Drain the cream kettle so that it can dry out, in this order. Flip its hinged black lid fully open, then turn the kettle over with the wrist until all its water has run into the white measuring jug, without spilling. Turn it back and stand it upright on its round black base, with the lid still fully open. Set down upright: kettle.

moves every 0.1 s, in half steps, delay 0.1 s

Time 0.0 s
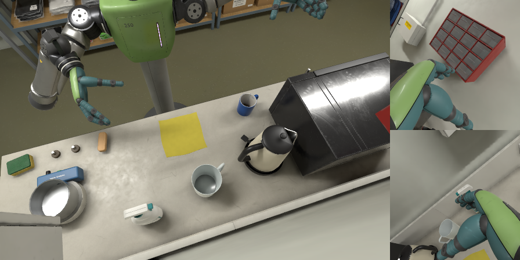C566 R445629329592534480473518405096t515488623i521606624m504606625r487607622l472604602e355677363 L568591370498516401402521505096t515512623i521394624m504394625r487393622l472396602e583628483

hold
Lt507496501i500497499m500499500
Lt537474501i501491496m500491499r500496499
Lt558443487i503475486m500478495r499487495l497496497
Lt549418467i505470479m500461483r497472485l494491493
Lt509413453i504473478m500465479r496470480l490484486
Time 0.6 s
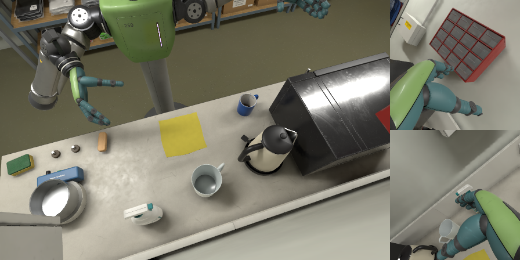C566 R445629329592534480473519405096t515488623i521606624m504606625r487607622l472604602e355677363 L568591370499516401402521505089t553488623i522385620m504383624r487388620l471395602e583628483

Lt485440464i503484485r496479484l491484485
Lt480469481i501495495m501492492l494492492
Lt490490494m501498498r499498498l498497497
Lt496498500i499520512m500511508r500505504l499500499
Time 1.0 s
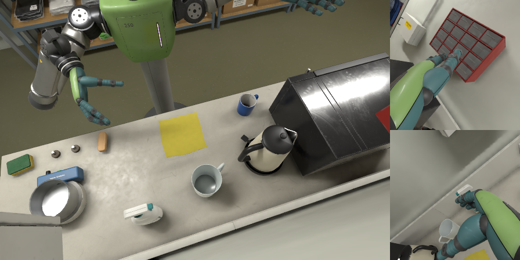C566 R445629329592534480473518405096t515488623i521606624m504606625r487607622l472604602e355677363 L568591370499516401402521505032t563401577i526359600m504348604r483358600l462381590e583628483

Lt502502502i497542512m500536517r502523513l501509505
Lt504505503i497551502m500555510r503545512l504529510
Lt505505503i498537492m500550498r503550503l506542503
Lt503503501m500529494r502536494l505535496
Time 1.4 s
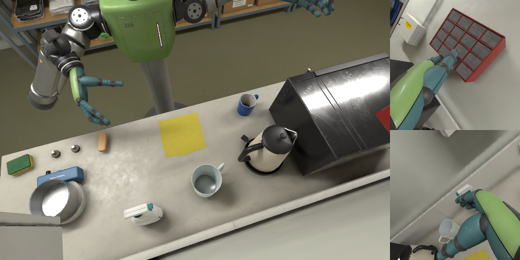C566 R445629329592534480473518405096t515488623i521606624m504606625r487607622l472604602e355677363 L568591370499516401402521505000t561401578i523402613m505385619r484383613l463393597e583628483

Li500506497r501517494l503519494
Lt501501501i500502499m500505498r501507497
Lr500504498l501504498
L502502500
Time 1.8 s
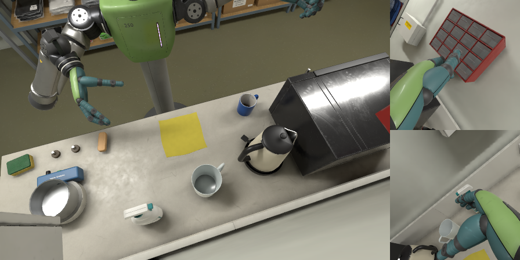C566 R445629329592534480473518405096t515488623i521606624m504606625r487607622l472604602e355677363 L568591370499516401402521505000t564404579i523419605m505414613r487419607l468429593e583628483

L508506499502498498500r500501499
L516514499507496495500
L527526497512496492500
L538538494516496489500e511534496
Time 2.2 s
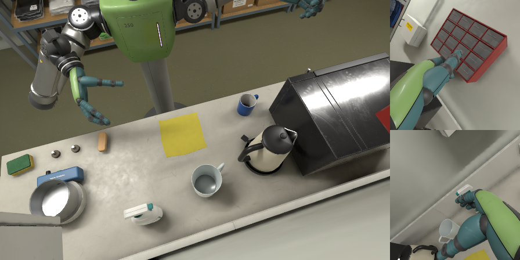C566 R445629329592534480473518405096t515488623i521606624m504606625r487607622l472604602e355677363 L570593370500519402403523504000t565404580i523420605m505416611r487422606l469431592e583629483

L546550492521494485500e511540496
L546562490525494482500e512546490
L547576484530494479500e513554484
L545586477535496476500e512558476
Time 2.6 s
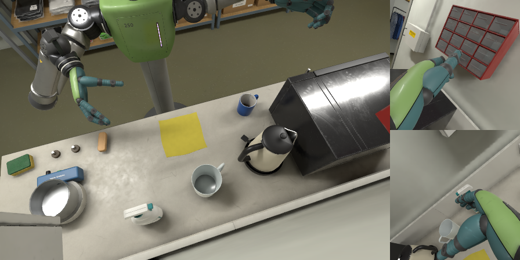C566 R445629329592534480473518405096t515488623i521606624m504606625r487607622l472604602e355677363 L580604368507533406406533505000t565404580i523420605m505416611r487422606l468431591e586639482

L537596472541500475500
L527604464546504471500e509564461
L511608457549508466500e506560454
L494610450551514462500e504560442
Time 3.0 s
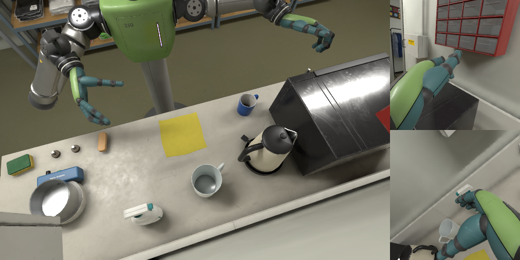C566 R445629329592534480473518405096t515488623i521606624m504606625r487607622l472604602e355677363 L588626363516557420414548517000t565404580i523420605m505416611r487422606l468431591e588653475

L478608441554520459500e500560429
L464602439555524455500e495554422
L448590436553528450500e492546417
L434582434552532446500e487536412
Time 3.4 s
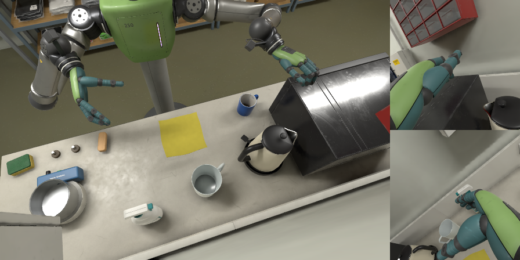C566 R445629329592534480473518405096t515488623i521606624m504606625r487607622l472604602e355677363 L585650351528578444436558550000t564404580i523420605m505416611r487422606l468431591e589665460

L424568436551534442500e483528410
L417554439547534439500e477518411
L414542445543534438500e476508415
L412532448540536436500e474502418
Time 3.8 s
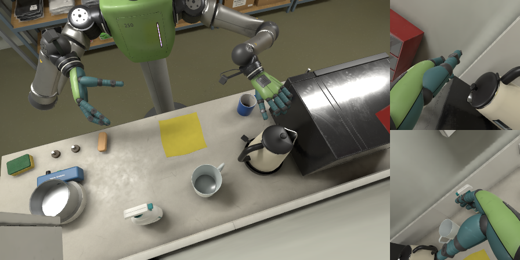C566 R445629329592534480473518406096t515488623i521606624m504606625r487607622l472604602e355677363 L570665338552578465477552582000t564404580i523420605m505416611r487422606l468431591e585672441

L414520455533534437500e473496424
L419510462529530440500e471490432
L424504469526526444500e472486438
L433500474521522449500e475486447
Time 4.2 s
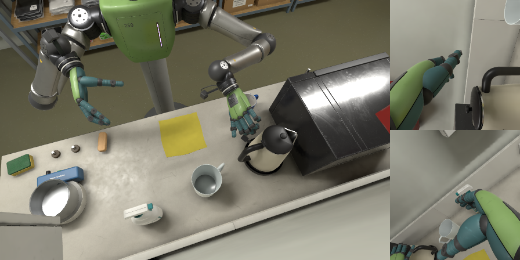C566 R445629329592534480473518405096t515488623i521606624m504606625r487607622l472604602e355677363 L552669328576556467520528594000t565404580i523420605m505416611r487422606l468431591e579671424

L445496480516518456500e477486457
L454496484512516464500e481486466
L464496488509512471500
L475496494505508481500
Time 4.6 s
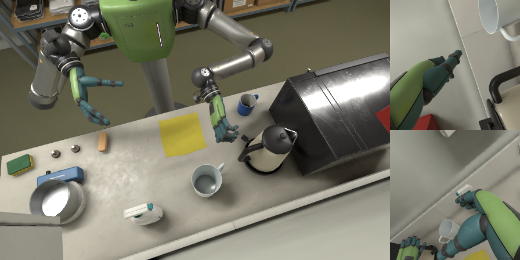C566 R445629329592534480473518405096t515488623i521606624m504606625r487607622l472604602e355677363 L540668323587531462539505592000t565404580i523420605m505416611r487422606l468431591e573668414

L488498498504504490500
L496500499
hold
hold
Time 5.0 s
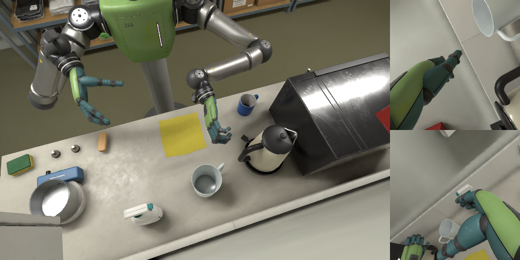C566 R445629329592534480473518405096t515488623i521606624m504606625r487607622l472604602e355677363 L536667322588524459543498590000t564404580i523420605m505416611r487422606l468431591e572667411

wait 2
Ri501500500r500487501l500497502
Ri502500500m501500500r500460494l502476507
Ri502500500m502500500r502439468l506444494
Rm502500500r503450451l507440465
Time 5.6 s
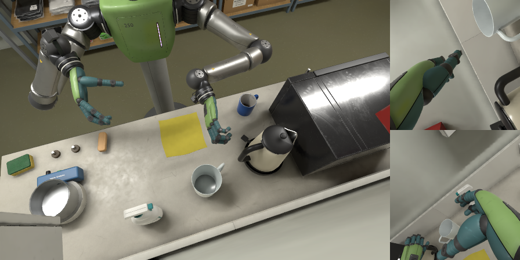C566 R445629329592534480473518405096t515488623i523605624m505606625r487577620l473588609e355677363 L536667322588525459543498590000t564404580i523420605m505416611r487422606l468431591e572667411

Rr502476457l504463454
Rr501495479l501492467
Rl500501486
Rr500501495l501501495
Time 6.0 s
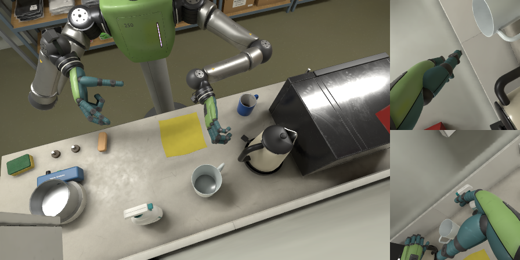C566 R445629329592534480473519405096t515488623i523606624m506606625r490539571l478539563e355677363 L536667322588525459543498590000t564404580i523420605m505416611r487422606l468431591e572667411

L505508495500498500500
Rr500500498 L512518490500494500500
Rr500500499l500500499 L523536482500490500500
Rr500500499 L533550475500486500500
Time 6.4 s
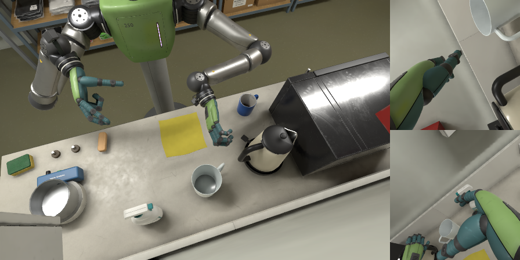C566 R445629329592534480473518405096t515488623i523606624m506606625r490540567l479539560e355677363 L538670320589525462540498592000t564404580i523420605m505416611r487422606l468431591e571668411

L535556472500484500500
L535558472500484500500
L535558472500484500500e487518492
L537560472500484500500e488516490
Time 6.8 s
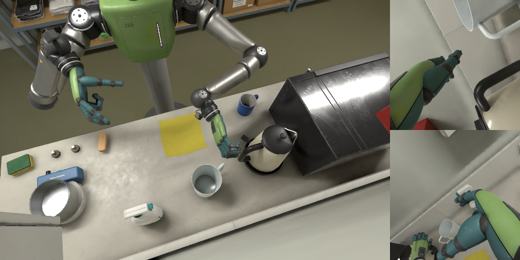C566 R445629329592534480473518405096t515488623i523606624m506606625r490540567l479539559e355677363 L547682314593525473528498596000t564404580i523420605m505416611r487422606l468431591e569673409

L537558476500488500500
L538560482500490500500
L538562494500492500500
L534562502
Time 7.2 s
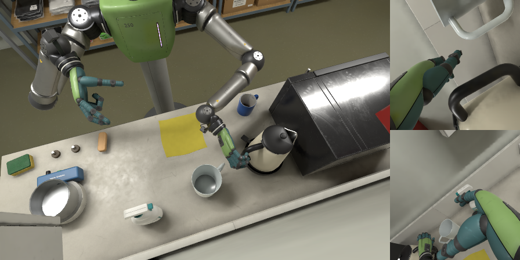C566 R445629329592534480473518405096t515488623i523606624m506606625r490540567l479539559e355677363 L555696310595525483518498598000t564404580i523420605m505416611r487422606l468431591e566678408

L529554507
L523546508
L517534507
L511528506
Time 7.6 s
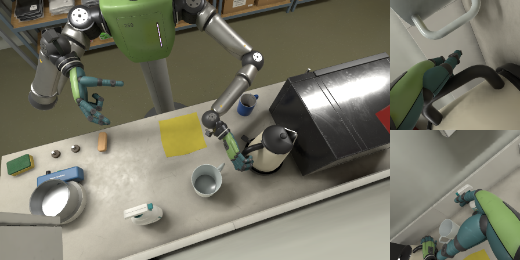C566 R445629329592534480473518405096t515488623i523606624m506606625r490540567l479539559e355677363 L561707312595525483518498598000t564404580i523420605m505416611r487422606l468431591e567682412

L509522506e505502507
L509522506e505500507
L508520510
L506518513
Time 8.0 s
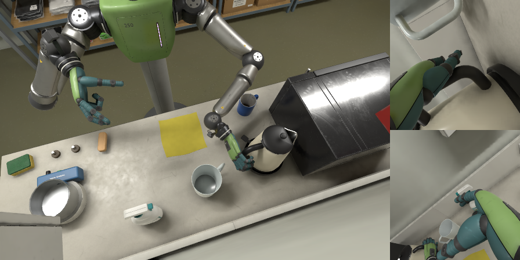C566 R445629329592534480473519405096t515488623i523606624m506606625r490540567l479539559e355677363 L563712313595525483518498598000t564404580i523420605m505416611r487422606l468431591e568683413

L503512519t501501500
L500504522
L499500520
L499500518t499500500
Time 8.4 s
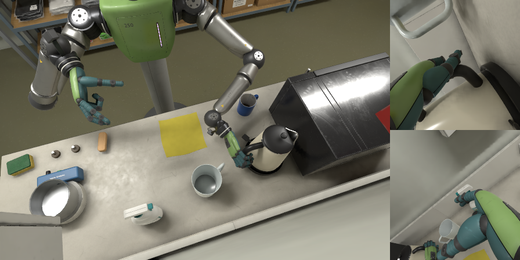C566 R445629329592534480473518405096t515488623i523606624m506606625r490540567l479539559e355677363 L563714317595525483518498598000t565405580i523420605m505416611r487422606l468431591e570684416

L500500512l500500499
hold
hold
Li500503499m500504499r500503498
